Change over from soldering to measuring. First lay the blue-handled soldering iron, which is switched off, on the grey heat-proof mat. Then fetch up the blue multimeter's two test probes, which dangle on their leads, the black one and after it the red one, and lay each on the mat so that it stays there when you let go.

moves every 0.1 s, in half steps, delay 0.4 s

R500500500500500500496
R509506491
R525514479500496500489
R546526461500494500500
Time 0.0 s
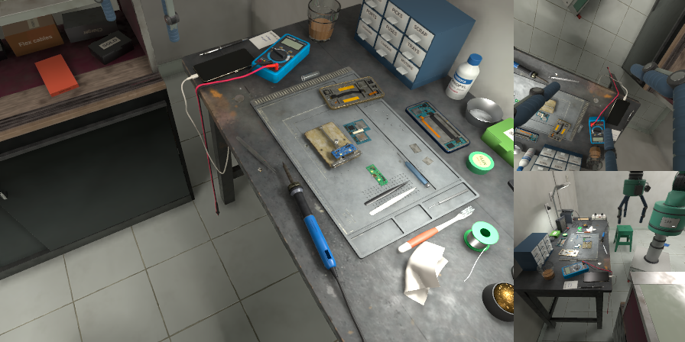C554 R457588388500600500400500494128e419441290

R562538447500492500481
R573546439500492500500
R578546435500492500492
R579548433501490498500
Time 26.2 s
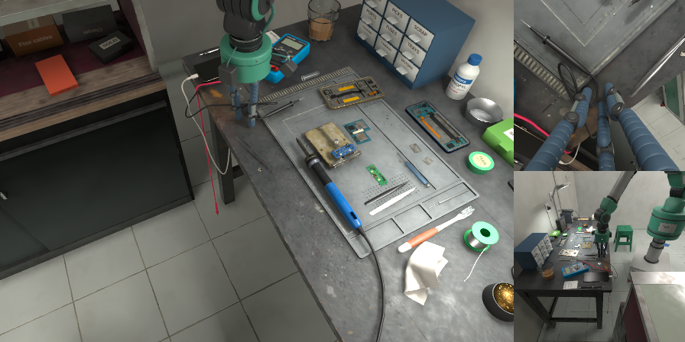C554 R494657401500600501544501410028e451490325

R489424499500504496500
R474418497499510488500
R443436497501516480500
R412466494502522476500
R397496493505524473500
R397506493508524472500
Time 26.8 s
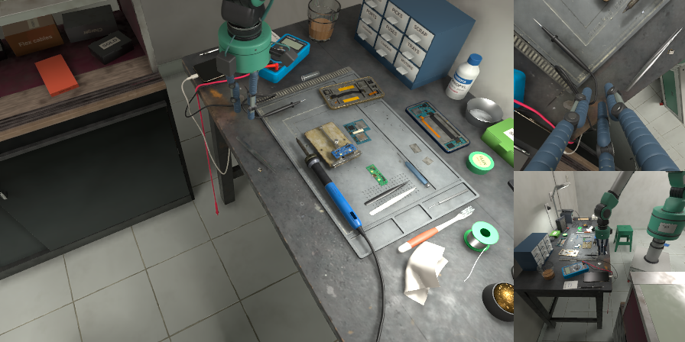C554 R492646401502600501542500409028e445480320

R402522493510526478500
R406534497512526482500
R418552501516526483500
R429566505520526488500
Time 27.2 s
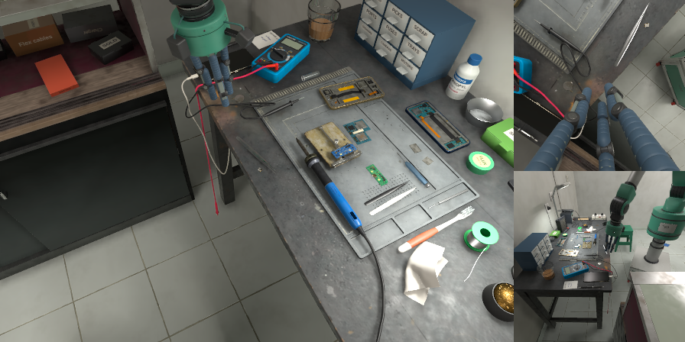C554 R477640400517598502530497405028e432472319

R443580508523528492500
R458586511523528494500
R470590513525526495500
R481596515527528496500
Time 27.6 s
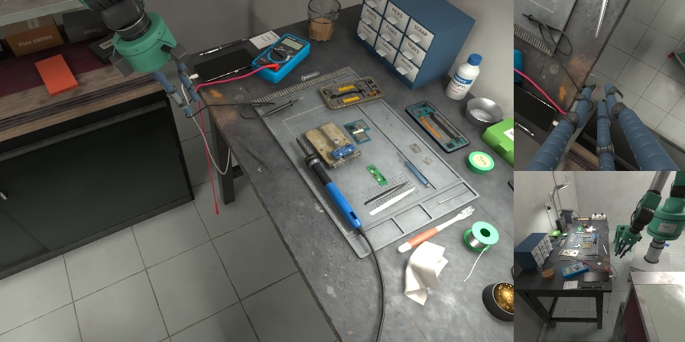C554 R456649399534594507510503401028e414475325

R485598515529528497500
R491598518530528500500
R495598518530528500500
R494596520531526501500
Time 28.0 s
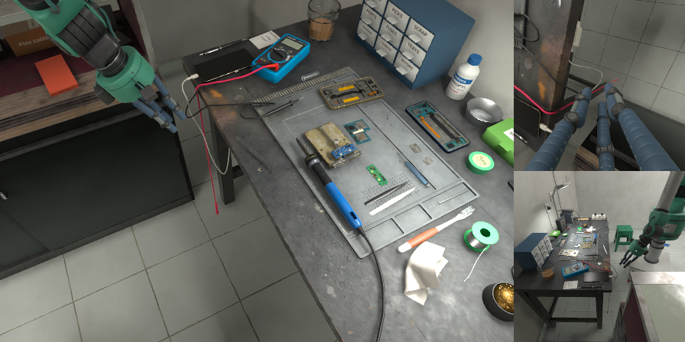C554 R449665401540591513493517402028e409485330

R492596519531526501500
R496594516532526504500
R495594518531526505500
R496596516531526505500
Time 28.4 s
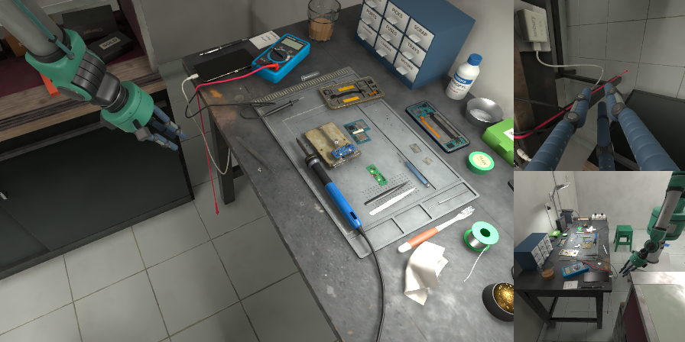C554 R446688405545586523472538412028e405511335

R497594519531524505500
R499600515533524506500
R500600516533524506500
R499602515532522508500
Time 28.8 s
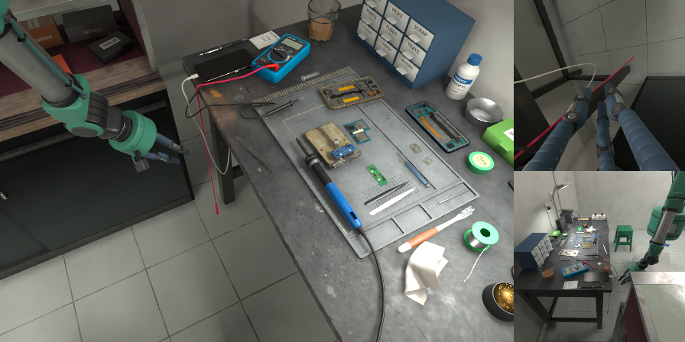C554 R444708409548582532456554428028e403533334

R502604517533522511500e504596556
R506606514533522511500
R507618520535524512500
R507640508535524512500
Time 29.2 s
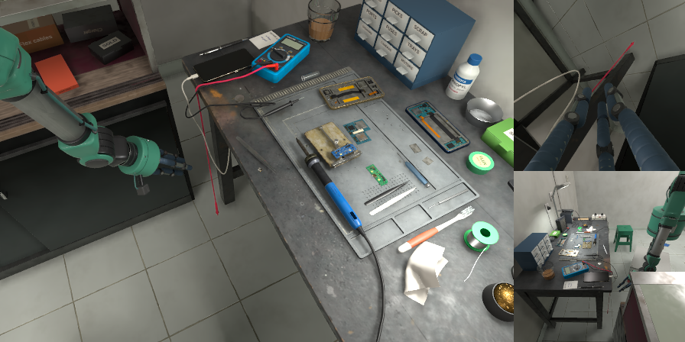C554 R443729412551576540442565450028e401559331

R509624514533520511500
R510608510527516510500
R512598511523514508500
R515594506515510506500
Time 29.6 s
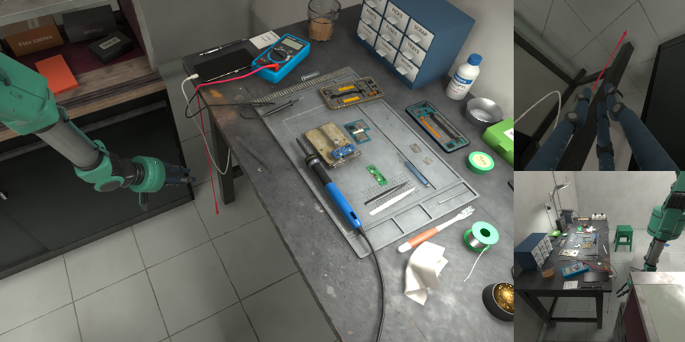C554 R444750415553571547432568473028e401582337

R515586506510506503500
R513564505e506586464
R509548500
R508522502
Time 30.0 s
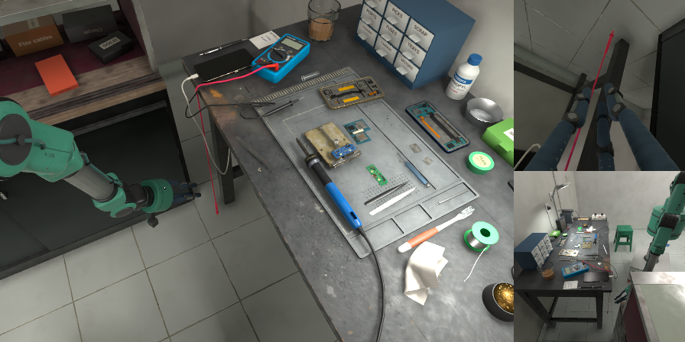C554 R445773418555565552426567494028e401609331

R504508502
hold
hold
R513510514
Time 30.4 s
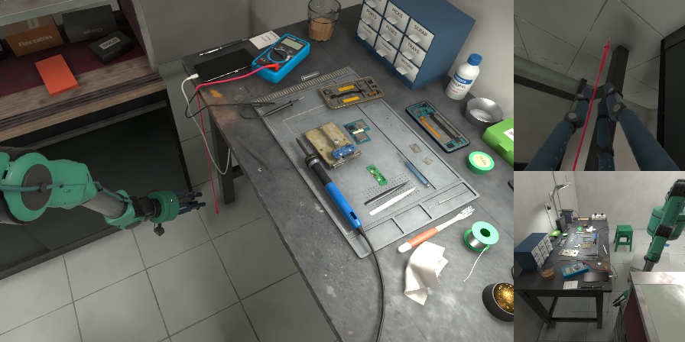C554 R447785418556564553426567497028e401621326

R525520525500500500503
R531524530
R533518531
R535516532
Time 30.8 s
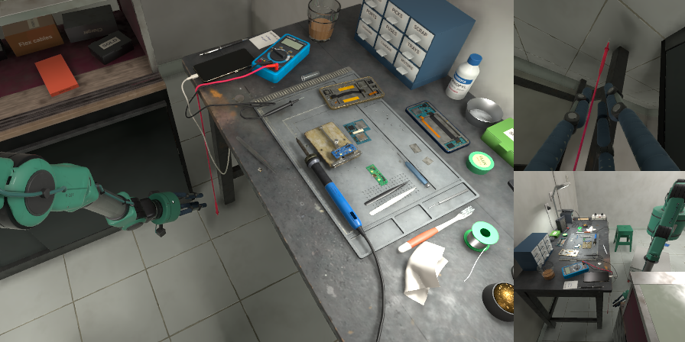C554 R448786419555564553426567497028e402624326

R531516530
R528512529
R524510522
R514504512
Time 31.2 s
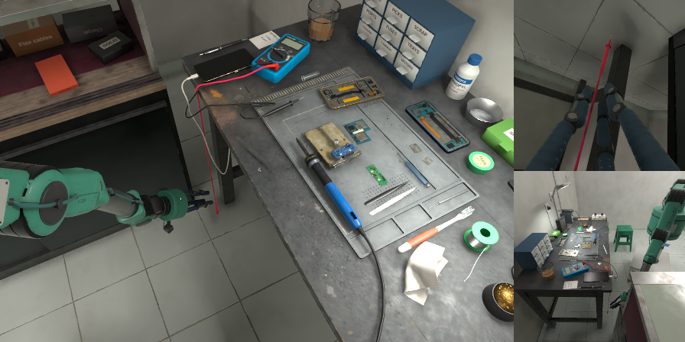C554 R455791425556564553426567497030e406632325

R504500505
R499498502
R499500502502500501469
R500500500
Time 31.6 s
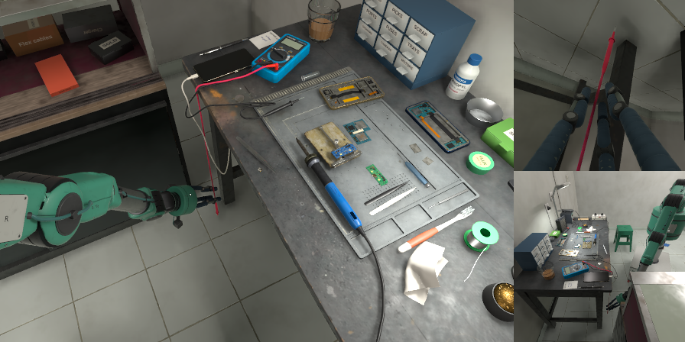C554 R460793430556564553426567497031e408637325

hold
hold
hold
hold
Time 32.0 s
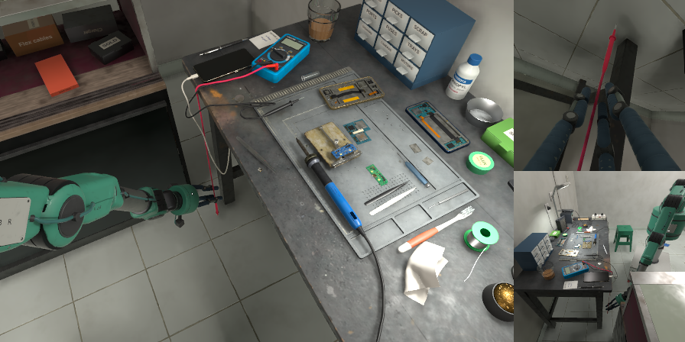C554 R460793431555564553425567497031e408638324

hold
hold
hold
hold
